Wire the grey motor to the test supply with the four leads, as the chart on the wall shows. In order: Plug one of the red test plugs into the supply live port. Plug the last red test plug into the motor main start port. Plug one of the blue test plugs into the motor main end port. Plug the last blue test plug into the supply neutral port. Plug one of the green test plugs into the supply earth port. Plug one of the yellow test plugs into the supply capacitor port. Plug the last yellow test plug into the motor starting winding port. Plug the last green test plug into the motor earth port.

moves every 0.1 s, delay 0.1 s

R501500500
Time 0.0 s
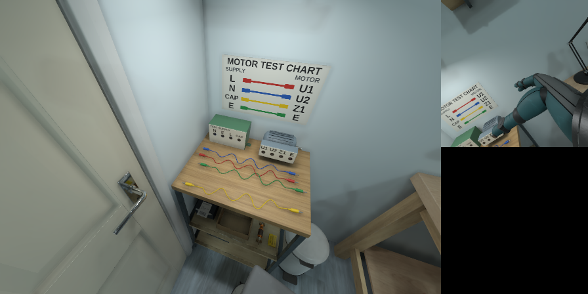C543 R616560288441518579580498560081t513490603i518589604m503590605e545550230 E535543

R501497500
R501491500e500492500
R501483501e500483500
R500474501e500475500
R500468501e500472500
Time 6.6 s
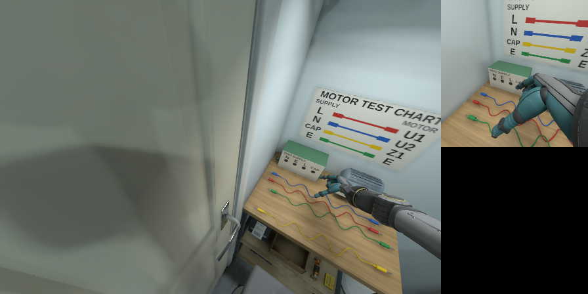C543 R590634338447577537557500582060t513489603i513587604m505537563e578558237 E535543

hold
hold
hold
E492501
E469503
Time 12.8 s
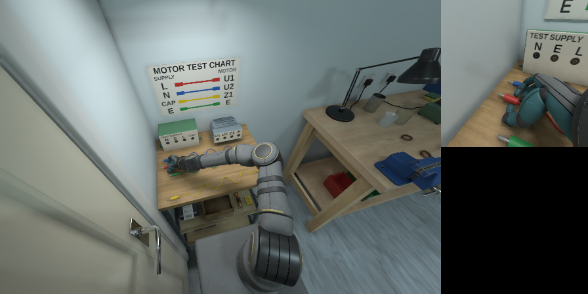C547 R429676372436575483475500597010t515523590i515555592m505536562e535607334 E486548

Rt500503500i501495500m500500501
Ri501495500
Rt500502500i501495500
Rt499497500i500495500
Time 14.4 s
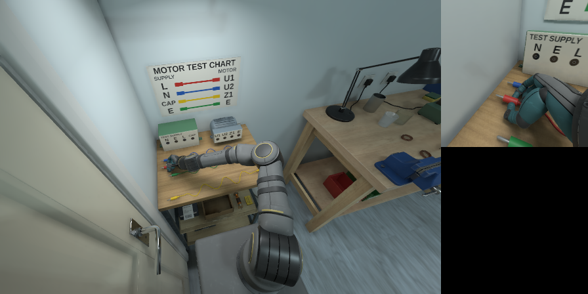C547 R430673372436575484476500597003t514527590i515547592m505536555e536605333 E486548

R511467508495523502500e509485496
R516470510494529502500e506489497
R518478510493533502500i501495497e504493498
R520487512492535502500t501507498i501494497e498498500
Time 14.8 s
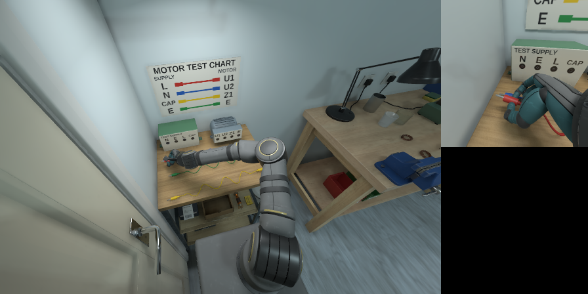C547 R433663375432573497502506600003t514527590i515547592m505537553e538601333 E486548

R521493512492535502500t501508497i501493496
R521497511492536503500i501492496
R522499511493536502500t501509496i502491495
R521499511493536502500t501510496i502490495
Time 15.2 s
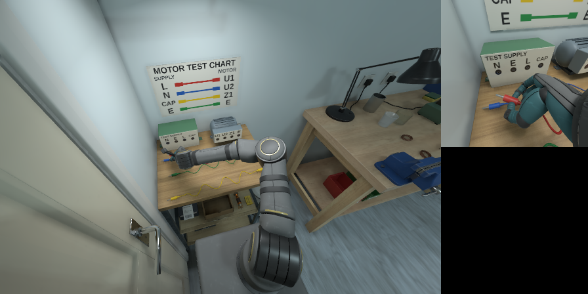C547 R440661380433572518541515590003t514527590i515547592m505537553e535601333 E486548

R521499512492536502500e484504502
R521499512492536502500e483506502
R520499513492536502500t502510495e481508502
R517500515492535502500e477510502
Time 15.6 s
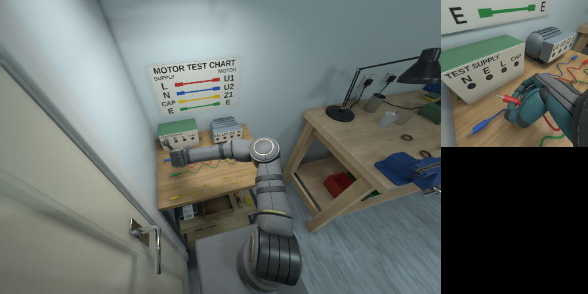C547 R448661384442573538572524565003t514527591i516547592m505537553e530602333 E486548

R513501518493533502500
R508502521494529502500
R503502523495523501500
R499502519497516501500
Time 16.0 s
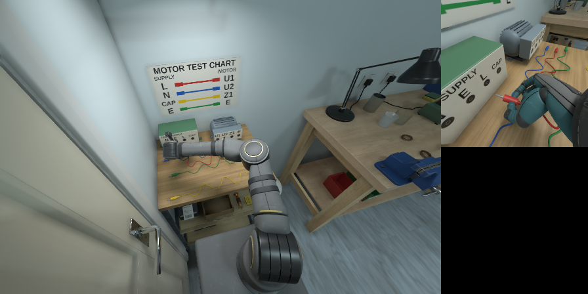C547 R452661391457575550590530532002t515527590i516547592m505537553e521605334 E486548

R498502514498510500500
R499500508
Rt501507497i501493496m500501499
Rt501504498i501495497
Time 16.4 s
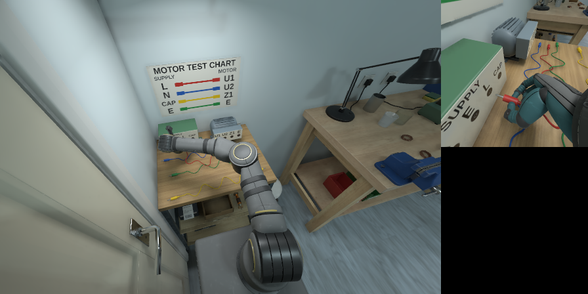C547 R452662396463576553593531521003t515527590i516547592m505537553e516607333 E486548

hold
Rm500500501
hold
R500500501
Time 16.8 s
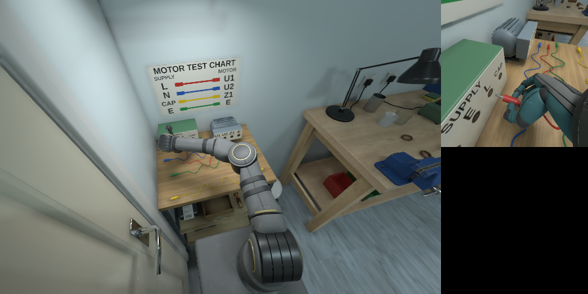C547 R452662396463576553593531521004t515526590i516547592m505538553e516607333 E486548

R500501504499500500500
R500502506
hold
hold
